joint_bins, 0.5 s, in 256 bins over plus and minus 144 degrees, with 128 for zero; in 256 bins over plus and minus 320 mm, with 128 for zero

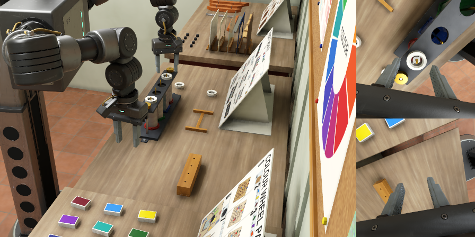R joints 129 61 -123 133 -79 14 85, 381 -391 182, 0 0 -100, -96 29 0, 44. L joints 113 22 -110 124 -69 11 -61, 431 151 155, 0 0 -100, -95 -32 0, 58. Torso joints 719. Base. Camera 600 -1370 860, -7 85 -52, 100 9 2

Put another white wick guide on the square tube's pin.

128 128 128 128 128 128 128 102 130 139 124 126 126 129 121 134 128 128 128 128
